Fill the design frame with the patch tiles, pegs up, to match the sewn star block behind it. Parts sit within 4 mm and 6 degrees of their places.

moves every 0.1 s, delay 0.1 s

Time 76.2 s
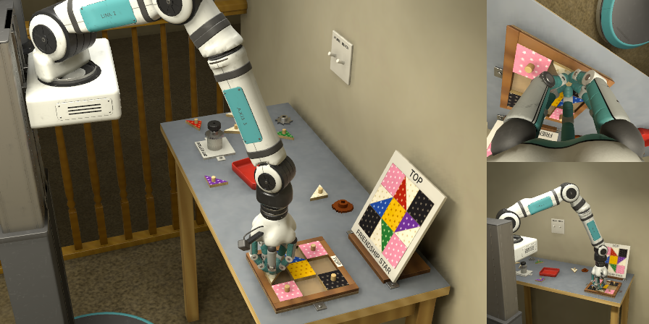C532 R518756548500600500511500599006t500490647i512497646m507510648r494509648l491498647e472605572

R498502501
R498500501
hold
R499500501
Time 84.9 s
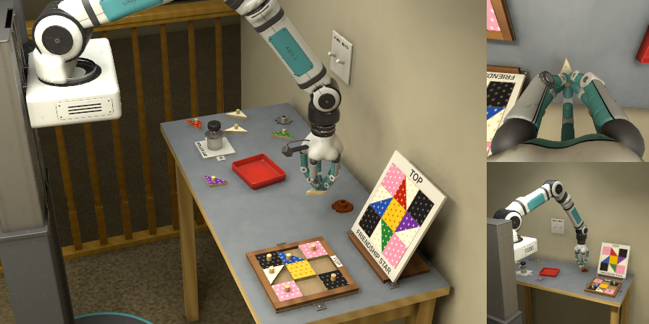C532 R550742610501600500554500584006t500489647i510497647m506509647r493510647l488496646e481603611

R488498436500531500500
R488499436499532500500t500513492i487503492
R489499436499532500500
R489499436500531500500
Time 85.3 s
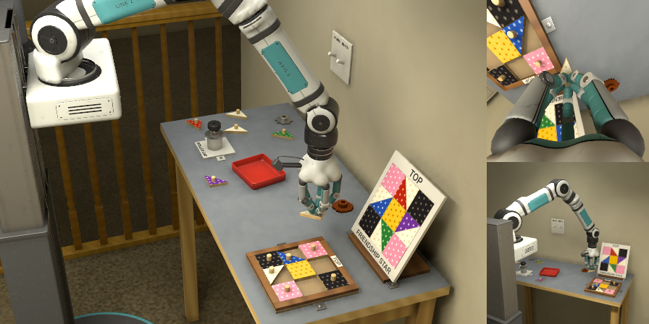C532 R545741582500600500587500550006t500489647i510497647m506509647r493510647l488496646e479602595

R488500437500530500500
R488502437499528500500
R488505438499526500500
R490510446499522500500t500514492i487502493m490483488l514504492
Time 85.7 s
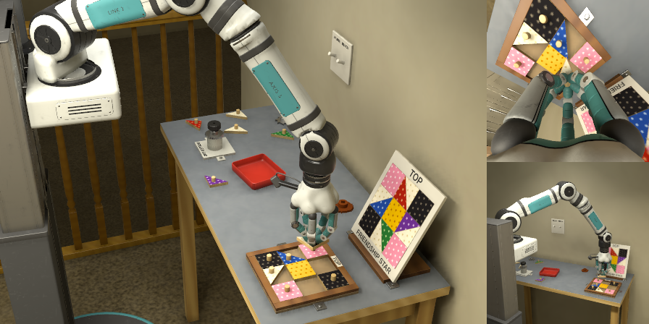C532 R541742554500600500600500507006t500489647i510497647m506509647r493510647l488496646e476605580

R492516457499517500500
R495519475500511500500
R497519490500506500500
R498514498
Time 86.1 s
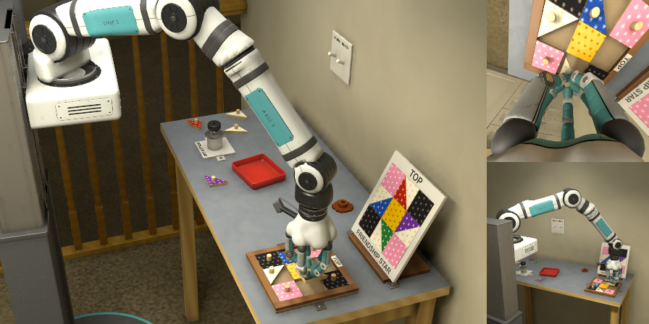C532 R537749535500600501598501480006t500489647i510497647m506508647r493510647l488496647e474614570

R499508500
hold
R499500501
hold
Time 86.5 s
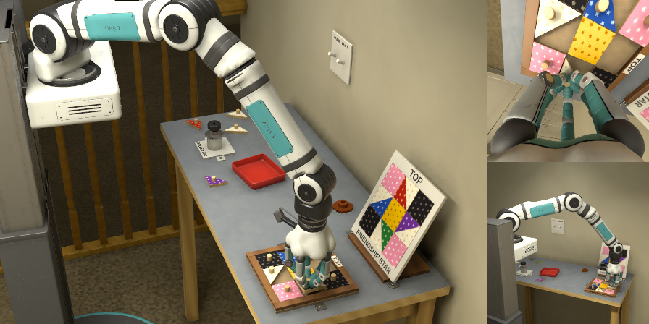C532 R537753534500600500598501478006t500489647i510497647m506508647r493510647l488496647e475618569

hold
hold
Rt500515491i488502493m489483487r509487491
R499498501
R499498502
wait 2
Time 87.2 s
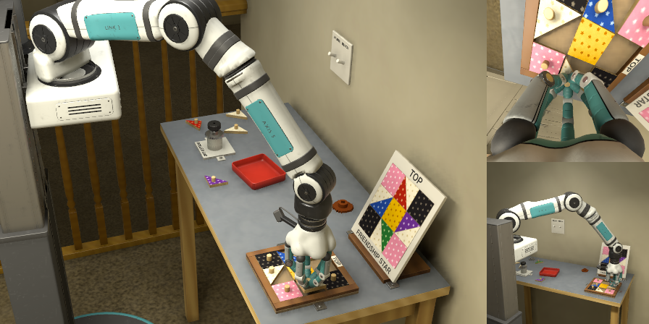C532 R537753535500600500598500479006t500489647i510497647m506508647r493510647l488496647e475618569

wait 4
R500498501500501500500
hold
R500500500500501499500i487503492m489482486l513504492
R500501500
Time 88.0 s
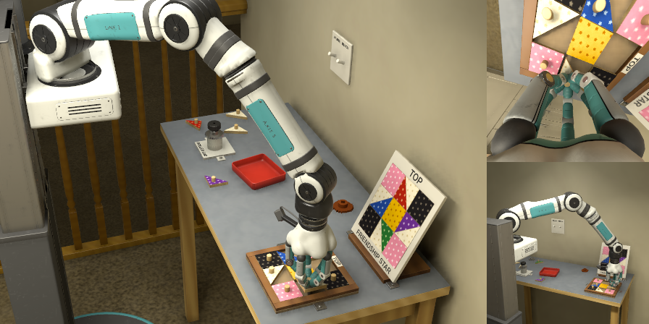C532 R538753535500600500597500478006t500489647i510497647m506508647r493510647l488496647e475618570

R499502501500501500500i488503493
R499503501
R499504500
R499504500
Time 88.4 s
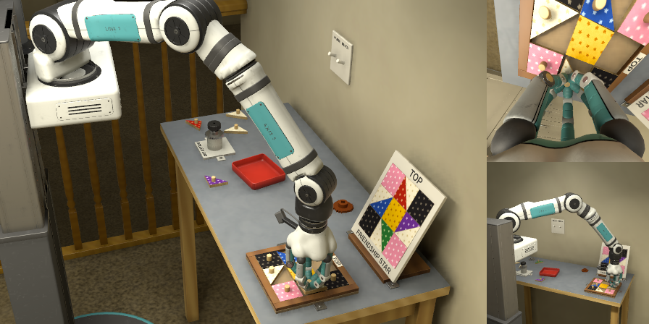C532 R538755535500600500597500476006t500489647i510497647m506508647r493510647l488496647e475619569

R498503500
R498503500
hold
R499499500
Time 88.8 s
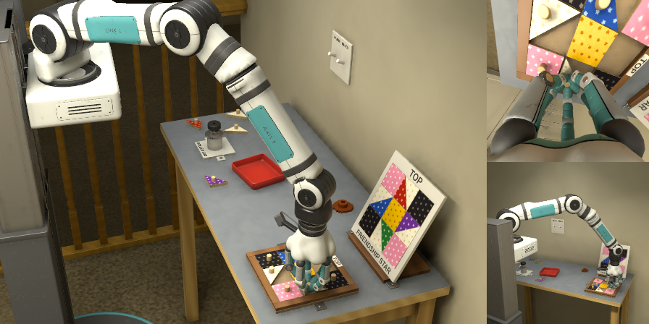C532 R538757534500600500597500476006t500489647i510497647m506508647r493510647l488496647e476620569

hold
hold
R499499500t500512493i491502495m491486490r506490494l510502495
R499500500t500504498i497501498m497495497r502496498l503501498
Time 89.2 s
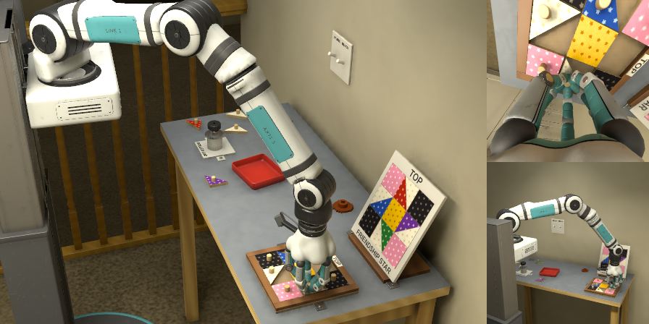C532 R538757534500600500597500477006t500489647i510497647m506508647r493510647l488496647e476621569

Rt500499500i501500500m501500500r500501500l499500500
hold
Rt500499500m500501500r500501500
R499499501i500500499m500501499r500501499l499500499
Rt500498499i502499499m501502499r498502499l497499499
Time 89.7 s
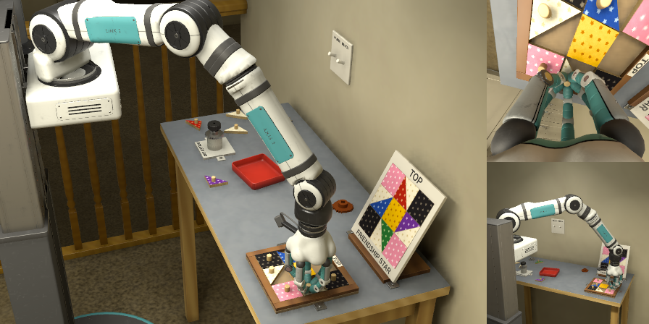C532 R538757534500600500597500477011t500487648i512496648m507510648r492512647l486495647e476621569

Rt500496499i504499499m502503499r497504499l495498499
R499495501t500498499i502499500m502501500r499502500l498499500
R499487501t500496500i505498500m503504500r498503500l496499501
R498480502499499498500t500494500i507498500m504506500r496505500l494498501
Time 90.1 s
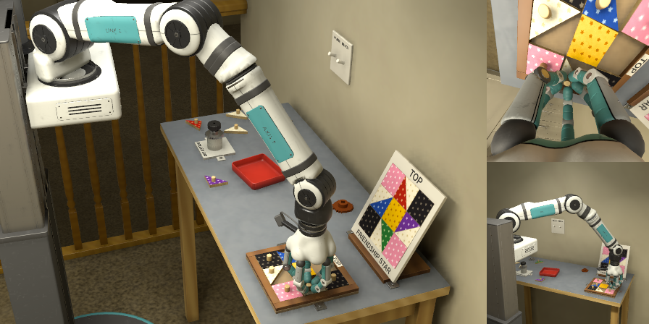C532 R538756534500600500597500477016t500484646i514495647m509512647r490514646l483494646e476620569

R497476505498498497500t500491500i510497500m506508500r494507500l491497500
R496475509497498495500r496506500l494498500
R494478514496498494500r498503500l497499500
R493482518496498493500i502499500
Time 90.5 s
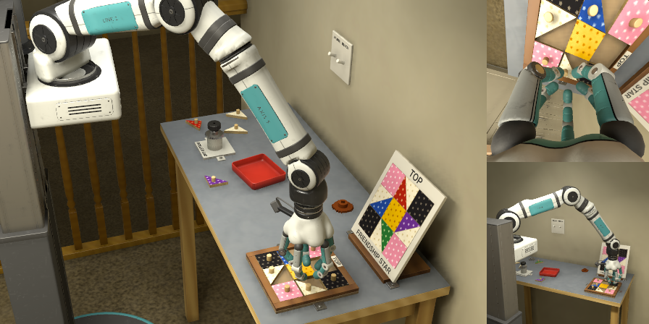C532 R537746537506600497598494479033t500475646i523493647m514519646r485520646l475492646e473610571

R492485521496497493500
R491487523496497492500
R491490525496497491500
R490492526495497490500
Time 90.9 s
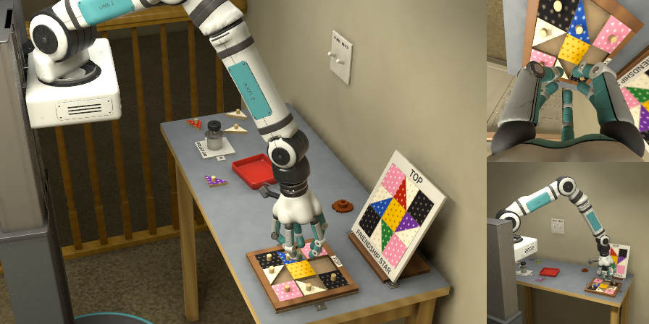C532 R534740546518598491597481484035t500475646i524492647m515520647r485521646l475492646e470597577

R489493527495497489500
R488495529496496488500
R487496532495495487500
R487497533495495487500
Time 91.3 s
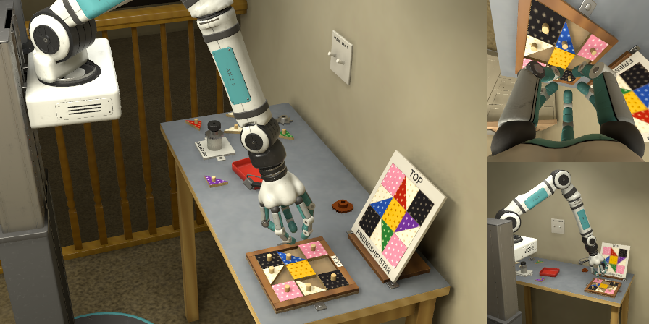C532 R530738558535593486593464491035t500475646i524492647m515520647r485521646l475492646e467589583

R487498534495495486500
R485500535496495486500
R484500536497494486500
R481500541498493489500
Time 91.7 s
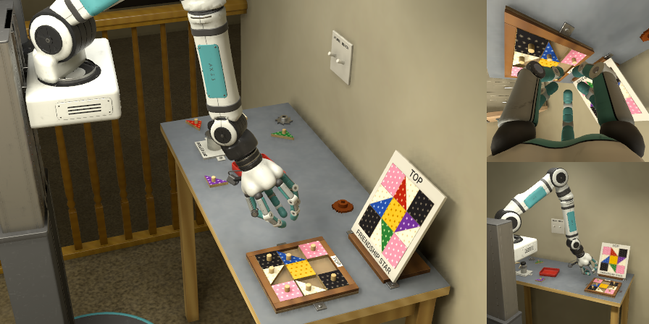C532 R525737573554582483584445501035t500475646i524492647m515520647r485521646l475492646e468586590

R477500549499492493500
R474499554501490499500
R472499555503489507500
R473499551504490514500
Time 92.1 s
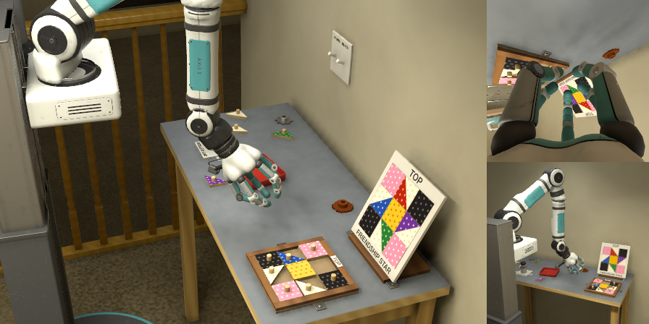C532 R517737591562578488579439511035t500475646i524492647m515520647r485521646l475492646e471587600

R475498545504492519500
R477498540503493521500
R476498540502492522500
R474499541501492522500
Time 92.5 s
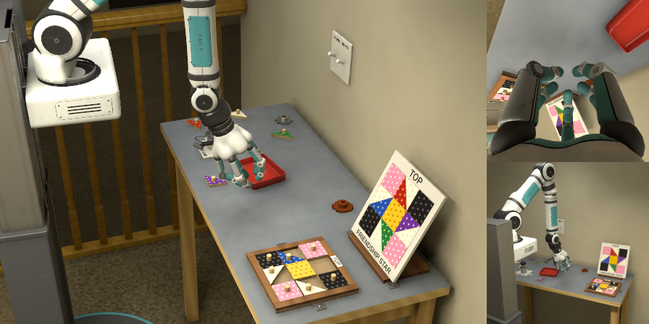C532 R503737614538593500591463520035t500475646i524492647m515520647r485521646l475492646e466579612

R472500542500493520500
R472502542500494517500
R476504536500495512500
R480505529499495509500
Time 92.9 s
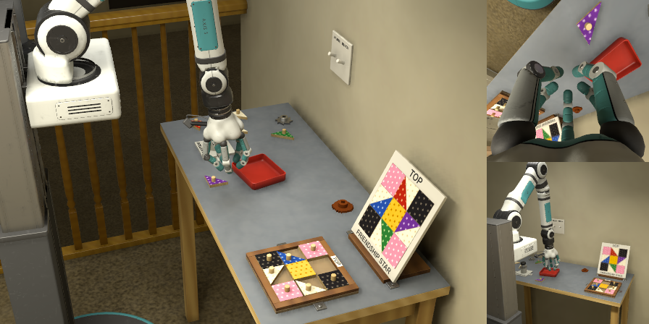C532 R491738632512599502595488529035t500475646i524492647m515520647r485521646l475492646e462577624

R482506526498496507500
R482512525498497505500
R482520524499497504500
R487522517500497503500
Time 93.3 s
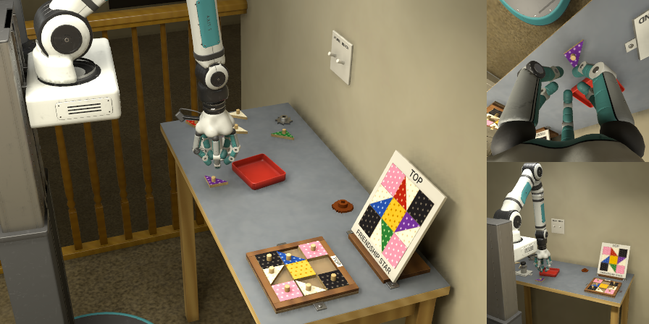C532 R482743644502600500594498535035t500475646i524492647m515520647r485521646l475492646e462580635

R493519507500498502500
R498513501
R499508499
R499504499
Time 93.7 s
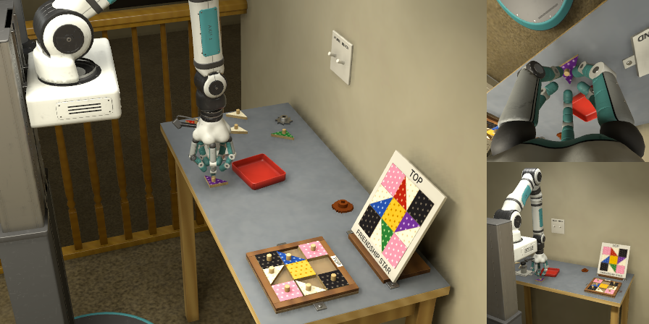C532 R480750647500600500593500537035t500475646i524492647m515520647r485521646l475492646e466587641

hold
hold
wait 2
R500499498
R500499497
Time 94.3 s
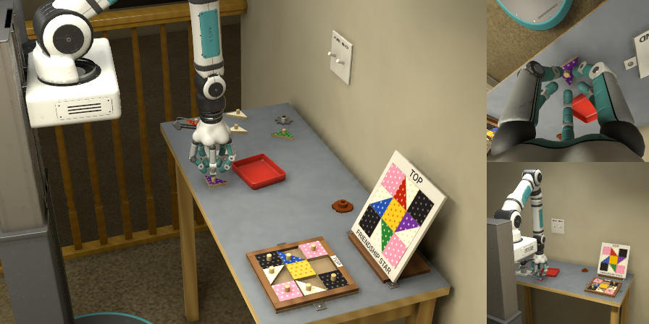C532 R480752647500600500593500537035t500475646i524492647m515520647r485521646l475492646e467588641

hold
hold
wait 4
R499507498t500503500i496501500m498497500r501498501l503501500
R499514498t500505500i495502500m497496500r502497501l504502500
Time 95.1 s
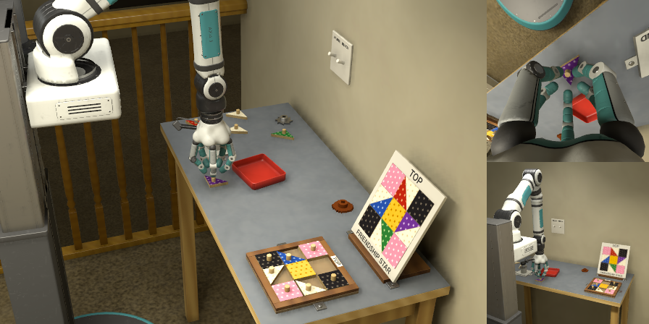C532 R480752647500600500593500537035t500475646i524492647m515520647r485521646l475492646e467588641

R499516499i495502500m497496500r502496500l505502500
R500514499t500505500i494502500m497496500r503495500l505502500
R500509499t500505500i494502500m497496500r504495500l505501500
R499504499t500505500i494502500m497496500l505501500
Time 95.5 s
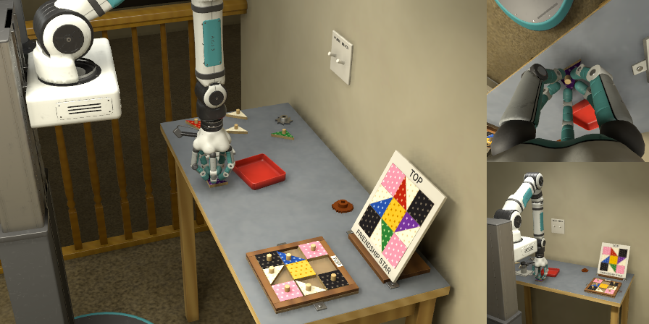C532 R480758647500600500593500537025t500480646i519494647m512516647r487517647l480494647e470594642

Rt500505500i494502500m497495500r504495500l505501500
Rt500505500i494502500m496495500r504495500l505502500
Rt500505500i494502499m496495499r504495499l505502499
Rt500505500i494502499m496495499r504495499l505502499
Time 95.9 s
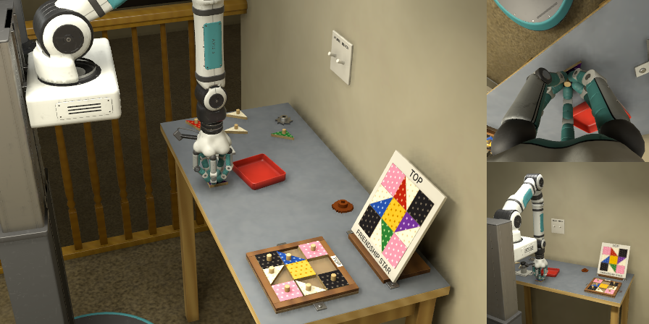C532 R480759647500600500593500537013t500486647i513496647m509512647r491512647l485495647e471595643

Rt500501500i498501499m496495499r501499499l505502500
Rt500503498i494502497m497495497r504495497l505501498
R499499499t500508495i488504493m493491493r507490493l510503494
R499493498t500512493i483506489m490487489r510486489l515505489
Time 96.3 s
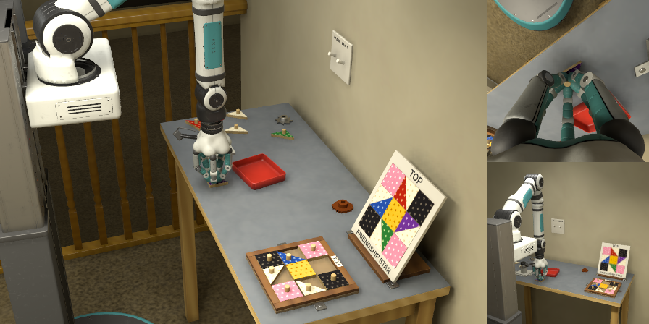C532 R480759647500600500593500537009t500488647i511496648m507509648r492511648l487496648e471595642

R499485498
R500476495500502500500
R502471489500506500500m491488491
R504470473500512500500r510487491
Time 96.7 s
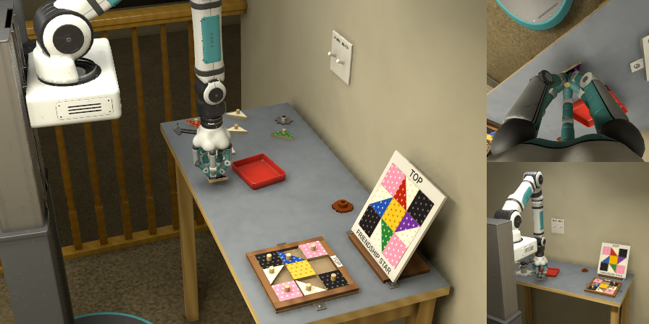C532 R480755646500600500593500537006t500489647i510497647m506509647r493510647l488496646e468590641

R507474458500518500500
R509482450500521500500
R510489449500522500500
R512494449500523500500
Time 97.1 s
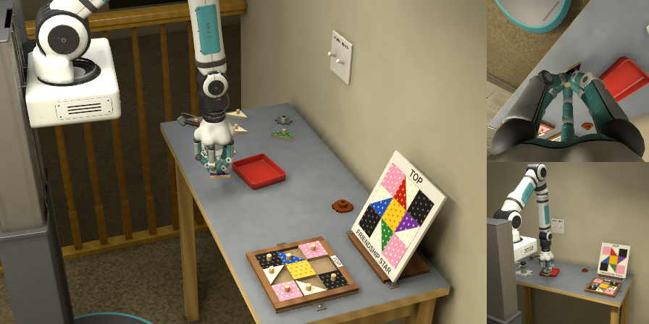C532 R483743631500600500599500513006t500489647i510497647m506509647r493510647l488496646e465580626

R513497448500524500500
R516498446499525500500
R518499445499528500500
R523500443499534500500
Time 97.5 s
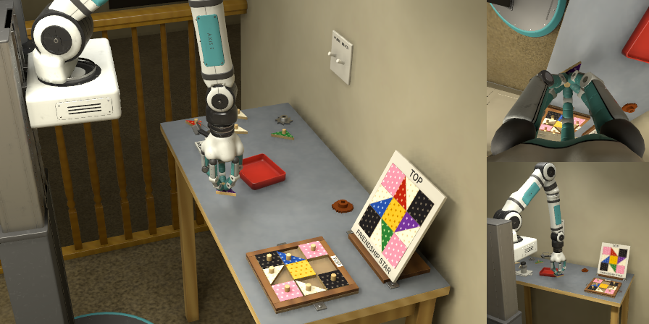C532 R489741608500600500597500477006t500489647i510497647m506509647r493510647l488496646e466579609

R526500443500539500500
R527499447500544500500
R527499454499547500500
R527499460499547500500
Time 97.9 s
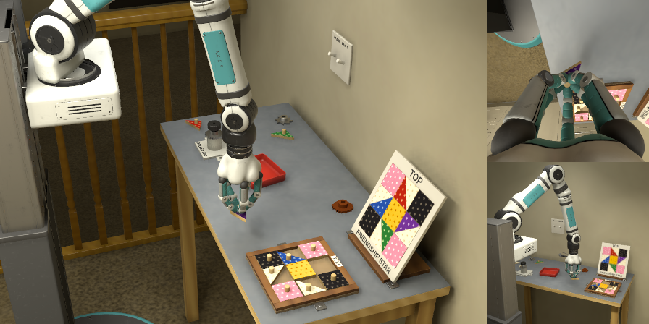C532 R499741587500600501575501434006t500489647i510497647m506509647r493510647l488496646e466583593

R527499464499547499500
R527499466499548499500
R529499466499548500500
R531499466500546500500i484504490r509487491
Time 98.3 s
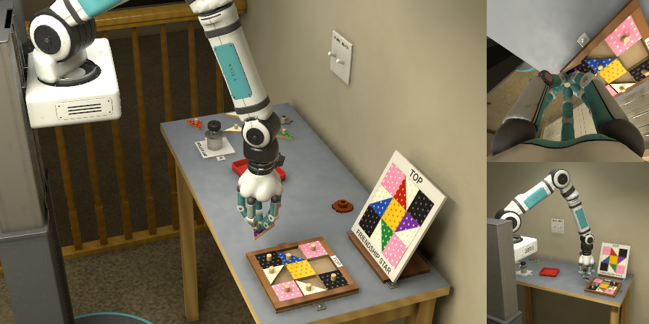C532 R511741569500600500513500401006t500489647i510497647m506509647r493510647l488496646e468588585

R532500468500544500500
R530502470499540500500
R529503473499535499500
R528505475499531499500
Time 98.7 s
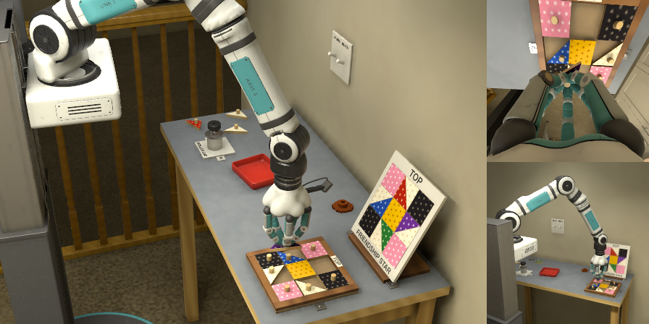C532 R527742553499600500442500418006t500489647i509497647m506509647r493510647l488496646e471597579

R526508477500528499500
R521511481500523499500
R516514486499519500500
R509516491499514500500
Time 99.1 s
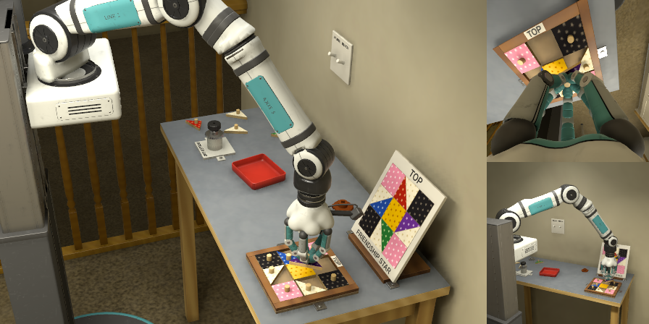C532 R538746543500600501414500449006t500489647i510497647m506509647r493510647l488496646e475609574

R504516496500509499500
R501512499500505499500
R499508501
hold
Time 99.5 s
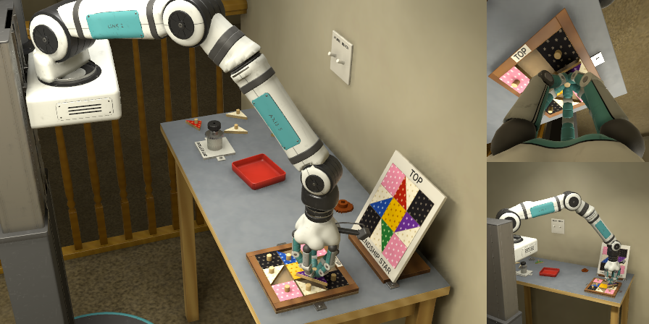C532 R541752541500600500407500463006t500489647i510497647m506509647r493510647l488496646e477617573

R499500501
hold
hold
hold
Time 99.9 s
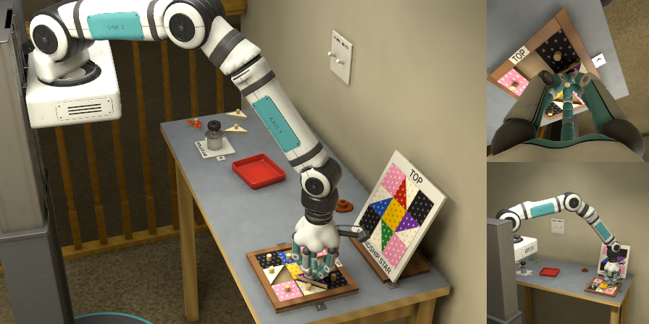C532 R541754541500600500407500463006t500489647i509497647m506509647r493510647l488496646e477618573

hold
R498498501
R498498502
hold
hold
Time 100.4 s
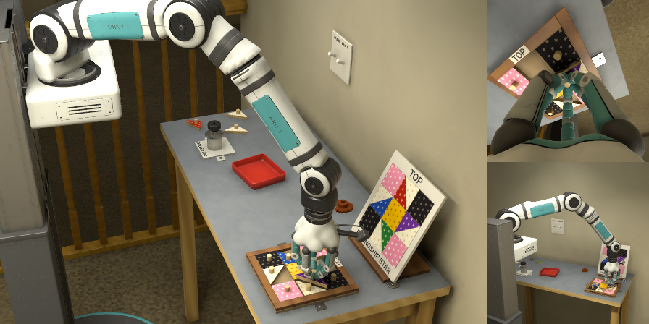C532 R541754541500600500407500463006t500489647i509497647m506508647r493510647l488496646e477618573

hold
hold
hold
hold
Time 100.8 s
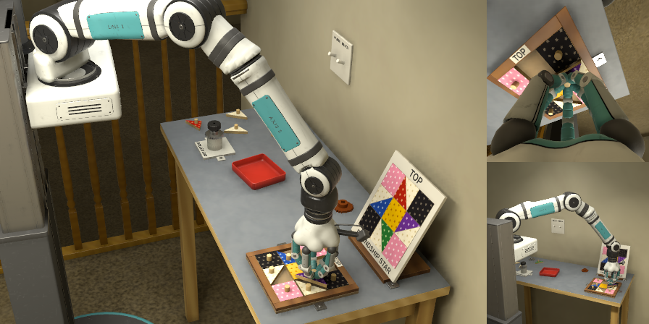C532 R541753541500600500407500463006t500489647i509497647m506508647r493510647l488496646e477618573

R499500500
R498501500
R498503500
R499504501
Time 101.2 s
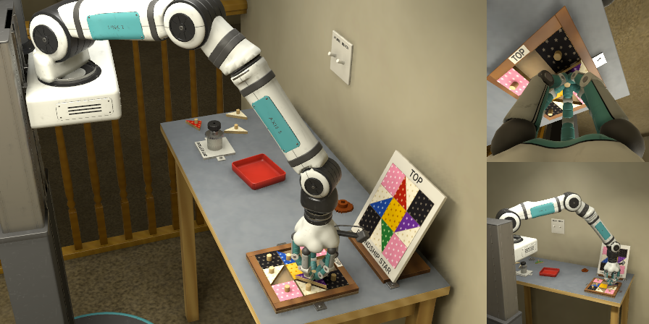C532 R541754541500600500407500463006t500489647i509497647m506508647r493510647l488496646e477618573

R499505501
R499505501
R499504500
R499502500
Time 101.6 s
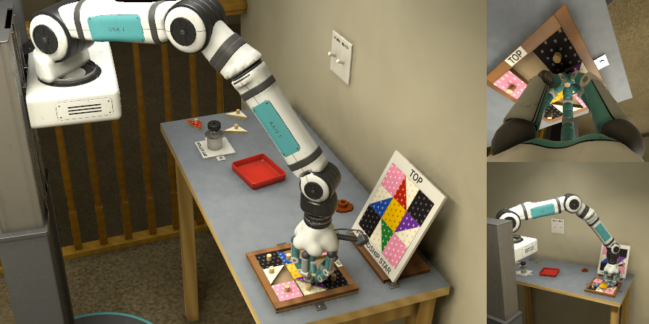C532 R541757541500600500407500463006t500489647i509497647m506508647r493510647l488496646e478620573

hold
hold
R499500501t500506497i492502496m496494496r504493496l508503496
Rt500501500i499500500m499500500r500499500l501500500
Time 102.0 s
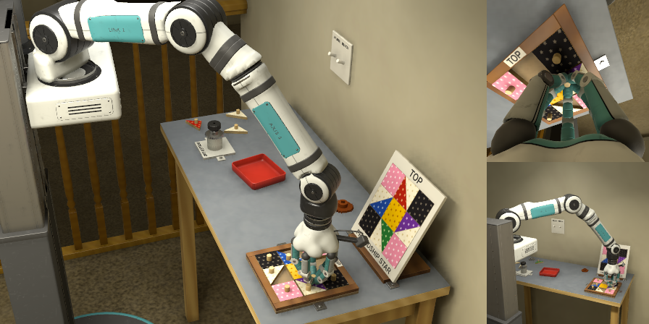C532 R541757541500600500407500463007t500489647i510497647m506509647r493510647l488496646e478621573

Rt500499500i501500500m500501500r500501500l499500500
Ri501500500r500501500
Rt500499499m501501499r500501499l499500499
Rt500499499i501499499r499501499
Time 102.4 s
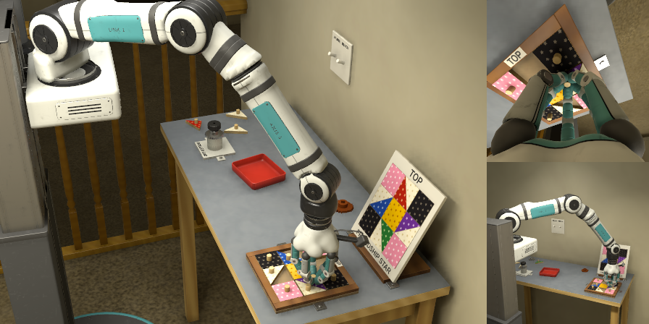C532 R541757541500600500407500463010t500487647i511497647m506510647r492511647l486496647e478621573

Rt500496500i504498500m503503500r498503500l497499500
Rt500499500i502499500m502502500r499501500l499499500
R498494500500499500500t500497500i504499500m505505501r498503500l497499500
R498486500500498499500t500495500i509497500m508509501r496505500l494498500
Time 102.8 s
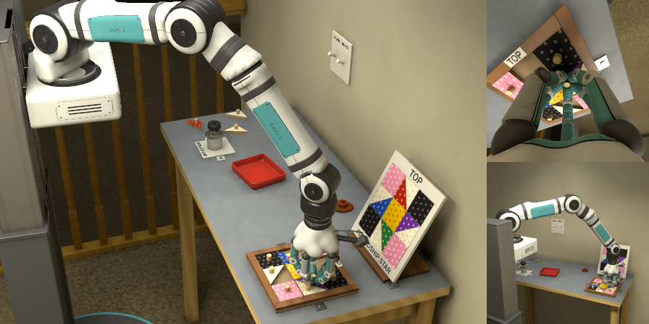C532 R541757541500600500407500463013t500485647i513495647m507510645r490513647l484495647e478621573

R499477503499495498500t500491500i511497500m508510501r495507500l491497500
R499472508498491497500t500492500m505507500r496506500
R499470516497487495500
R498473524496484494500l499500500
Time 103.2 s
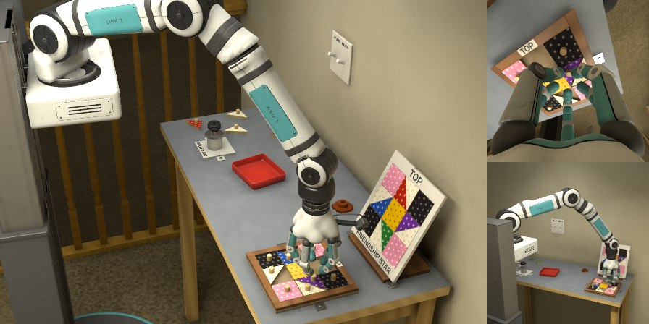C532 R541748543504600498411502454032t500476647i523493647m515520646r486519647l477492646e476612574

R498478531495483493500t500499500
R498483535495482491500
R498488539494480490500
R498491542493480489500
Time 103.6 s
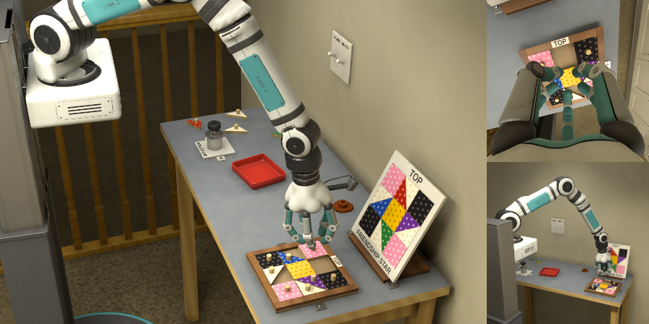C532 R541739556517598493427508432035t500475646i524492647m515521646r485520647l476492646e473598582

R498494546493482488500
R497496550494484486500
R497498552494484485500
R497499553493483484500
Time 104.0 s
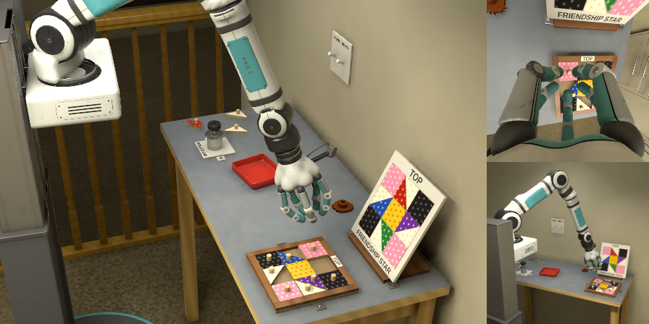C532 R541737577538592491450512414035t500475646i524492647m515521646r485520647l476492646e471589593

R497500557490477484500
R497500559486469484500
R497500561482464485500
R497501562480463487500
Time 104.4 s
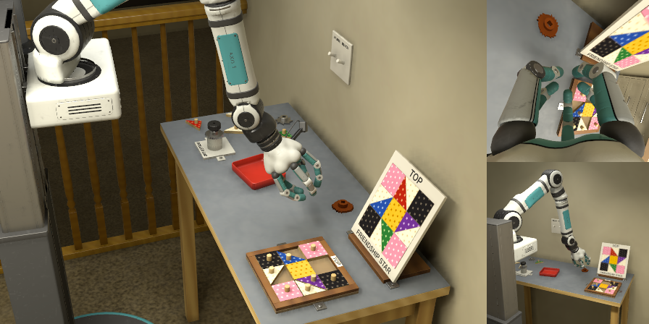C532 R540737602561579495489502401035t500475646i524492647m515521646r485520647l476492646e473589605

R497500563479462490500
R496500564478462493500
R496499564477462498500
R497499563477462502500
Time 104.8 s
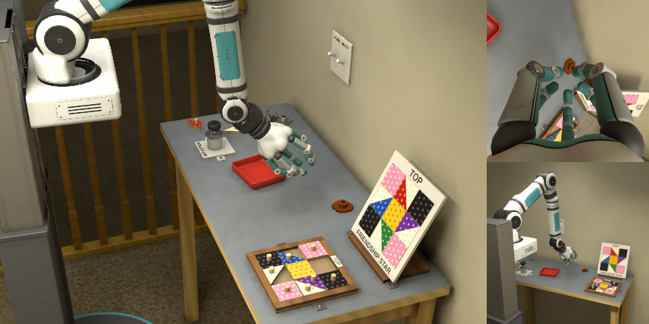C532 R539737630570571508542468415035t500475646i524492647m515521646r485520647l476492646e475592620

R497498562477462505500
R496498561478462508500
R497498558481466511500
R497498555484472512500
